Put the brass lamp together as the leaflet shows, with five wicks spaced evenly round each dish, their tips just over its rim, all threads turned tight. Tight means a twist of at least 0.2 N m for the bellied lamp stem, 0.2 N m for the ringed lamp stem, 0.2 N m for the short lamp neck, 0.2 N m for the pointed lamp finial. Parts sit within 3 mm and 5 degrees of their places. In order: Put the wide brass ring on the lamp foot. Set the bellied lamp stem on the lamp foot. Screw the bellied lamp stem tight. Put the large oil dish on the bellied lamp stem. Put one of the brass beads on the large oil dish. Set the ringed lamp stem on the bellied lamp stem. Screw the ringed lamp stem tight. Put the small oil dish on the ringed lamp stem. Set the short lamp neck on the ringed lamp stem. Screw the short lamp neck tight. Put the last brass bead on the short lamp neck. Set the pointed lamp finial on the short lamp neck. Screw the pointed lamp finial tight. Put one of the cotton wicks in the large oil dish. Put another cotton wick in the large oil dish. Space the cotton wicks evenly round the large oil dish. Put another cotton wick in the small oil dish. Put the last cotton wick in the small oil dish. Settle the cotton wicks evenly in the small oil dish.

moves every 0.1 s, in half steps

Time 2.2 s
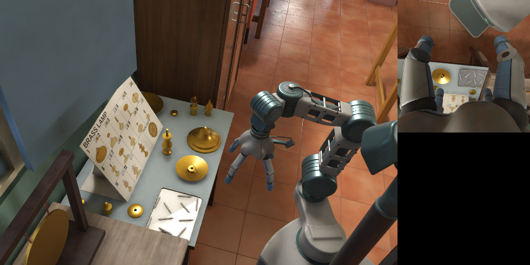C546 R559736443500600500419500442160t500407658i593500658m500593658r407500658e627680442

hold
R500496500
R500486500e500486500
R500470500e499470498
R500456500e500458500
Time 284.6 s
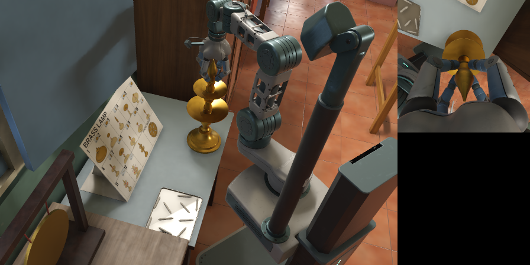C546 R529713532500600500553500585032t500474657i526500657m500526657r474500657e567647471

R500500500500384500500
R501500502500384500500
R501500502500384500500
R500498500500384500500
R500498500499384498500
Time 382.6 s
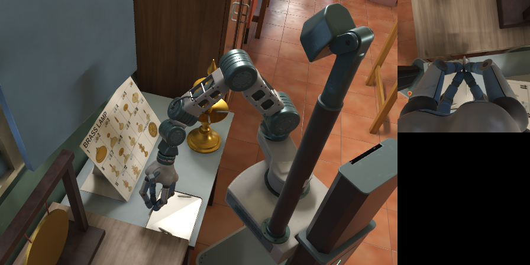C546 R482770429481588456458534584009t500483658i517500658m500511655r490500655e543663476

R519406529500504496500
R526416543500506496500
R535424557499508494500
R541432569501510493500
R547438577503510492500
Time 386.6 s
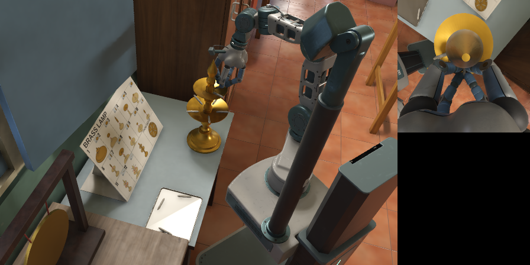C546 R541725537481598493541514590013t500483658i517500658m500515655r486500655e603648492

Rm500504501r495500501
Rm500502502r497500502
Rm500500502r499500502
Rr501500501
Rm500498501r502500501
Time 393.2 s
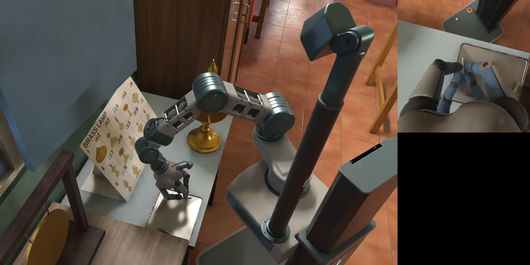C546 R505793455547588499436534431015t500483658i517500658m500517658r483500657e522684470

R500526500499482498500
R501528497499486498500
R501520497500492500500
R502510499
R501506502
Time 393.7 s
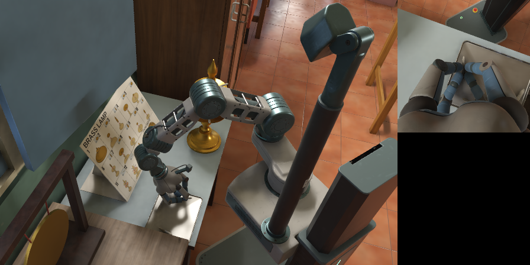C546 R505798455548588503444534425013t500483658i517500658m500515657r484500657e520688468

Rr498500501
Rm500503501
Rm500492497r506500499
Rm500489494r511500494
Rr509500495
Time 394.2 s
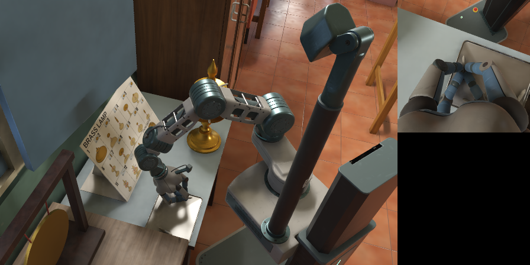C546 R505798455548588503444534425008t500483658i517500658m500511655r489500655e520688468

Rm500495497r505500497
Rr503500498
Rm500496498
hold
Rr503500499
Rm500497499r502500499
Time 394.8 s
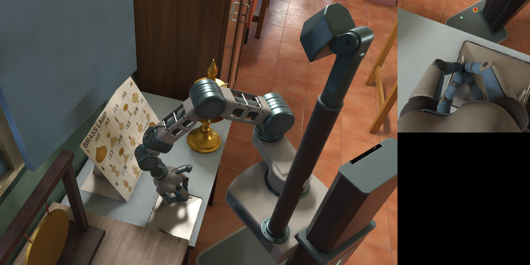C546 R505798455548588503443534425008t500483658i517500658m500510655r489500655e520688468

hold
hold
R500476500
R500448500
R502420499
R502404499
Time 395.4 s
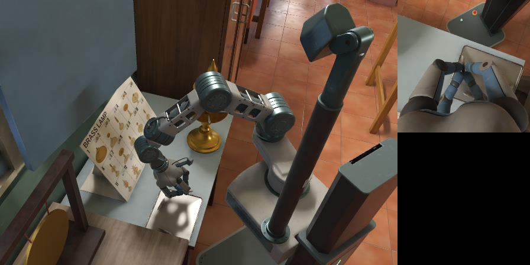C546 R505785455547588503443533425008t500483658i517500658m500510655r489500655e524681469

R500394504
R499394512500502500500
R495398521501504502500
R493404530501506502500
R491410545501510502500
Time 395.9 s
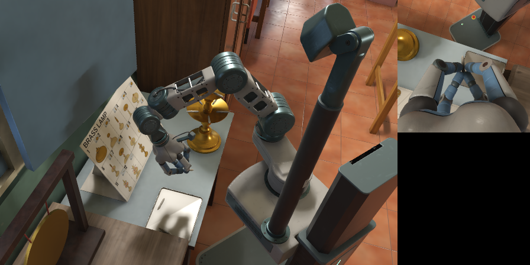C546 R504758460545589502440532427008t500483658i517500658m500510655r489500655e534667474

R490416556500512504500
R486420567501512506500
R484424575502514508500
R483428582500516509500
R483430584500516509500
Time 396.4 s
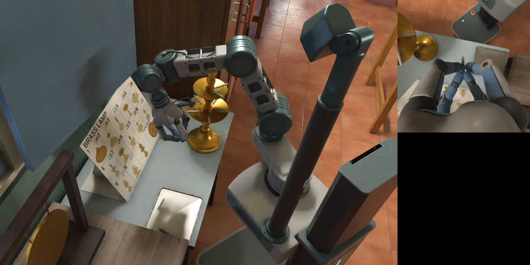C546 R500737479538593496428527436008t500483658i517500658m500510655r489500655e543659484

R487434587501514511500
R492438589500512513500
R499442592501510515500
R504448594502508517500
R513460594503508514500
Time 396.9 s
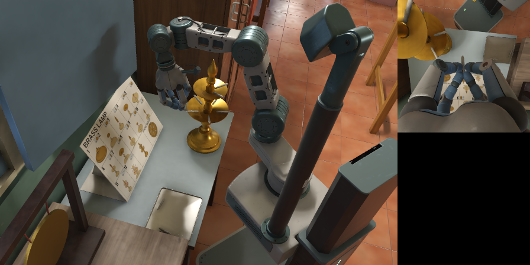C546 R498722504524597493419516443008t500483658i517500658m500510655r489500655e550654491

R525472597503510510500
R537486598503510505500
R543494597504510503500
R547498595503510501500
R545500587503510501500
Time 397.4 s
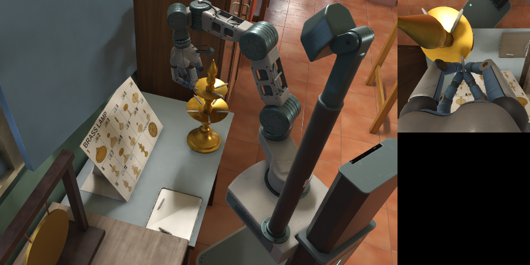C546 R509720529520598493414514452008t500483658i517500658m500510655r489500655e558656502

R535508563503506501500
R528514535503504501500
R522520514
R516524501
R508516498
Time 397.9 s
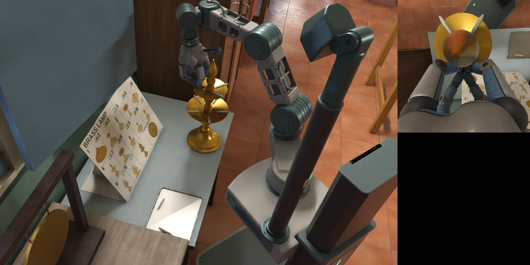C546 R515724536519598494412514454008t500483658i517500658m500510655r489500655e563661510

hold
hold
hold
hold
hold
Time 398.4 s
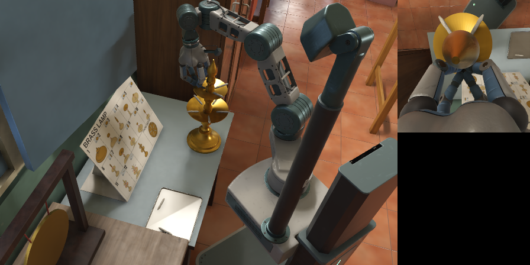C546 R515725536519598494412514454008t500483658i517500658m500510655r489500655e564661510

hold
Rm500505500r495500500
hold
Rm500505500r495500500
Rm500505500r495500500
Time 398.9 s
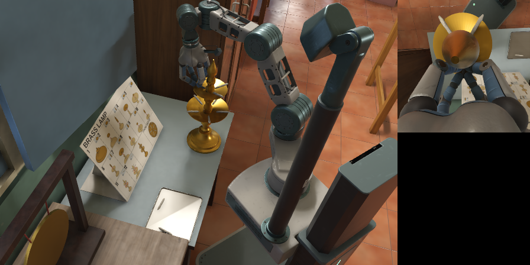C546 R515725536519598494412514454012t500483658i517500658m500515655r484500655e564661510

Rm500504501r496500501
Rm500503502r498500502
Rm500501502r501500501
Rr502500501
Rm500500501r502500501
Rm500499501r500500501
Rr499500501
Rm500499501r498500502
R503500501r500500501
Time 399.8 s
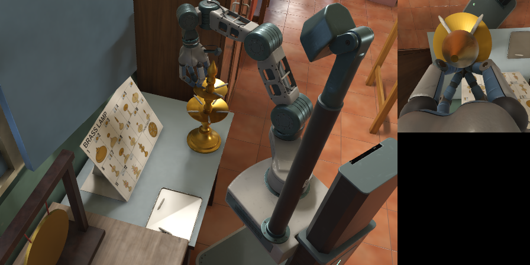C546 R515724536519598494412514454015t500483658i517500658m500517658r482500657e564661510

R499490503
R495478503r501500500
R487476497500502500500
R480484487500506500500
R462500472501514502500
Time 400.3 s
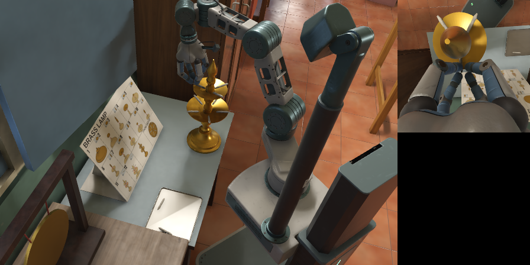C546 R512720535518598493411513457014t500483658i517500658m500517658r483500658e561658507

R441516453503522501500
R427528438503528501500
R424534433502532504500
R434540430500536504500
R448548427498540505500e481498480
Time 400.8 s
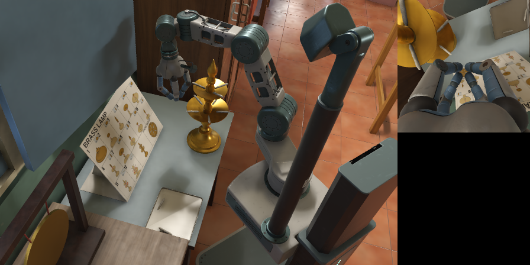C546 R494729517514598489402512485014t500483658i517500658m500517658r483500658e551658501

R464558426496544506500
R478564424496548506500
R488572421495550507500
R494576420492552506500
R498578423489554505500
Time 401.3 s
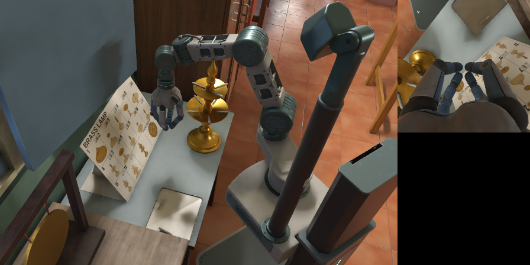C546 R489748496503598481405508530014t500483658i517500658m500517658r483500658e551657495

R497578421487554504500
R498576419487552504500
R498576419486550503500
R498576419482548500500
R498576419479546499500
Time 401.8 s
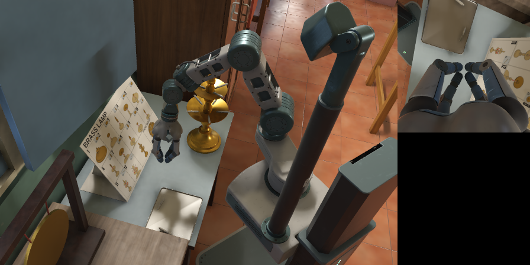C546 R488769474491595470429515568014t500483658i517500658m500517658r483500658e547658491

R500574418479544497500
R499572416479540497500
R499572416478536495500e453540485
R499568422478532495500
R501556448485522496500
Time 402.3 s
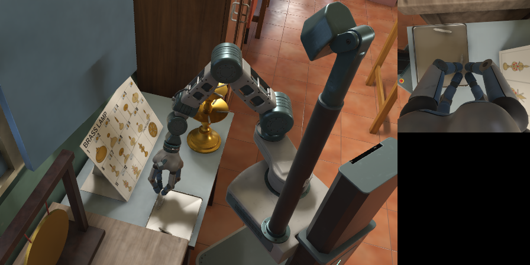C546 R487788453483589457456532584014t500483658i517500658m500517658r483500658e533667487

R499544471491512500500
R499526489
R502508499498502501500
hold
hold
R500500500
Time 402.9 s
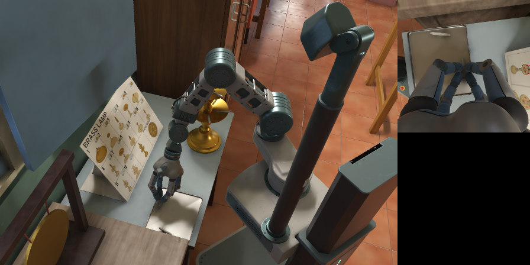C546 R487793451481588456459534585014t500483658i517500658m500517658r483500658e529672486

hold
hold
R503488505
R504476509
R504476507502494499500
R502484499504486500500
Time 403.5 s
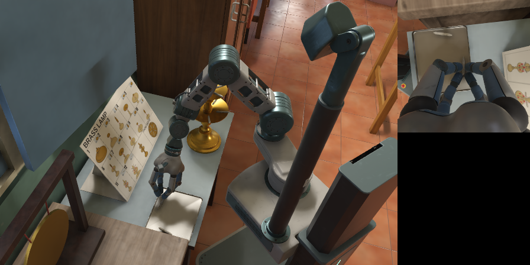C546 R488789452483588456457533584014t500483658i517500658m500517658r483500658e532669487

R499492480509466500500
R497498463513446500500
R496504451515434499500
R497504444514428497500
R498504441510424497500
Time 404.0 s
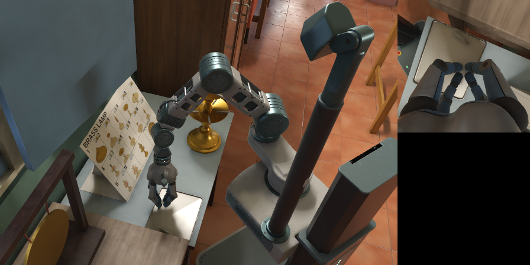C546 R488789441506593463418525552014t500483658i517500658m500517658r483500658e525670477

R496504437504424496500
R498506436499424494500
R498508441496426491500
R498508445490428489500
R497510453488434490500
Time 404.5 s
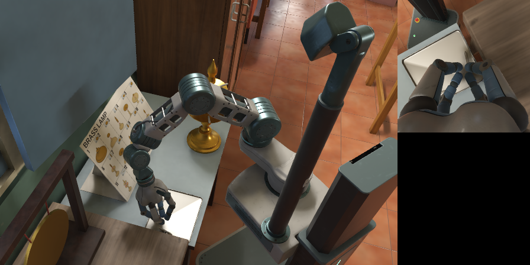C546 R488790425535590474406532486014t500483658i517500658m500517658r483500658e511679463

R499512467489452492500
R501514479493472495500
R500510491496488497500
hold
hold
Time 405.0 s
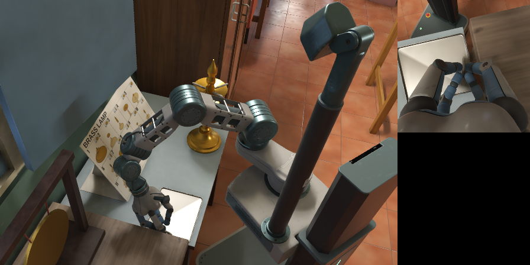C546 R488793422543588477412534467014t500483658i517500658m500517658r483500658e505686458

hold
hold
R501514502
R501528502501502502500
R501528502
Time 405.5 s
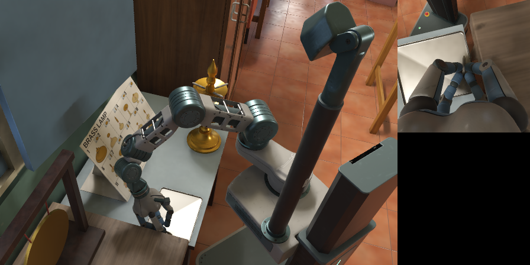C546 R488796422542588477411534468014t500483658i515500657m500517658r483500658e504688458

R500520500i501500500
Rm500500499
hold
R498506496i504500501m500502500r499500500
Rr498500501
Rm500494499r507500498
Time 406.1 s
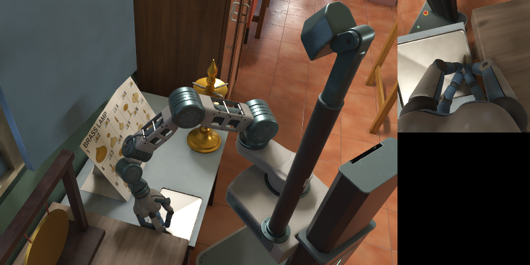C546 R488798422541588476411533468013t500483658i515500656m500516657r485500657e504689458

Rm500489494r511500494
Ri504500501
Ri503500501
Rm500494497
Rr506500497
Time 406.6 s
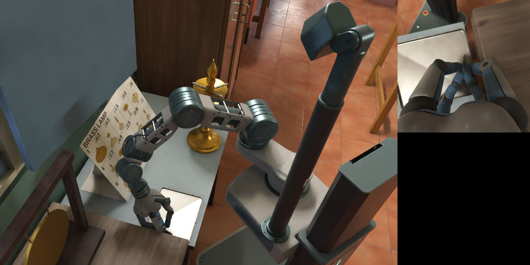C546 R488798422541588476411533468008t500483658i515500656m500511655r490500654e504689458

Ri504500502
hold
Ri503500501
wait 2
R500482500e510492502
R504460512504498503500
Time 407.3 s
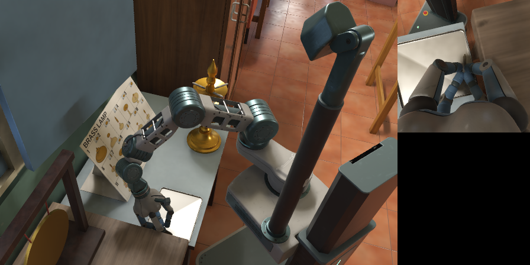C546 R488796422541588476411533468008t500483658i516500657m500511655r490500655e505688459

R512440539506490508500
R518430563508486512500
R521426574508484512500
R522426581510482511500
R522424581511478513500
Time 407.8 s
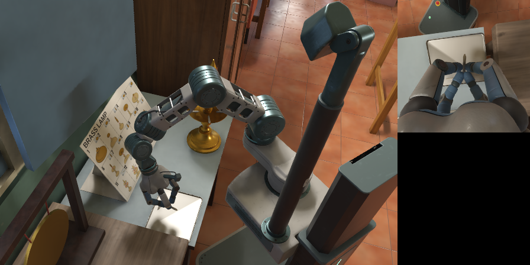C546 R492779438534593486413526459008t500483658i517500657m500511655r490500655e521672467

R522424576508476512500
R522424576508472512500
R520424577505466511500
R519420575504460509500
R519420575502456508500
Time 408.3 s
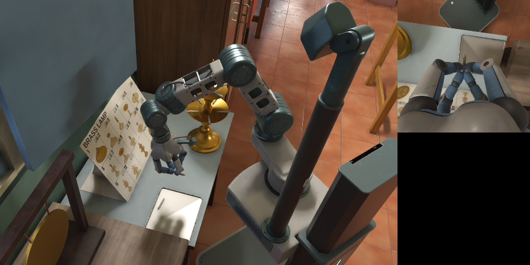C546 R497758459525597499425519437008t500483658i517500657m500511655r490500655e541659475

R518420573501450506500
R518420573501444506500
R519424575502444504500
R525430577501446502500
R529436582501448502500
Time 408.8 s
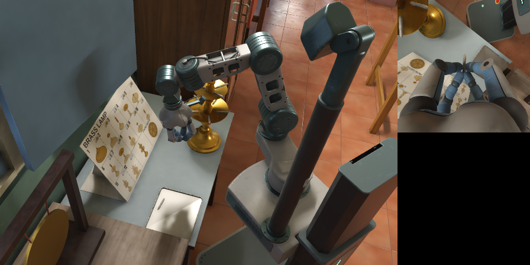C546 R502738480517598508462514409008t500483658i517500657m500511655r490500655e559652480

R533440584503450501500
R536446587504452498500
R539452588503454496500
R542456589503456496500
R543460588503458496500
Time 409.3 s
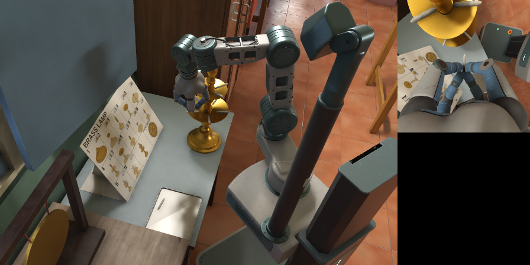C546 R512723503512598515504514401008t500483658i517500657m500511655r490500655e571648483

R538474577503464496500
R530488561503474496500
R521504543503484496500
R514516529503492496500
R512524521502496499500
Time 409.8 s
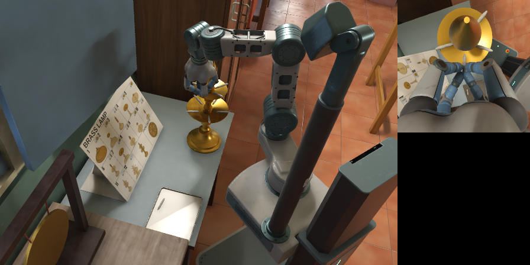C546 R519721518511598518525515404008t500483658i517500657m500511655r490500655e576648485

R510524515
R506514508
R502504504
hold
hold
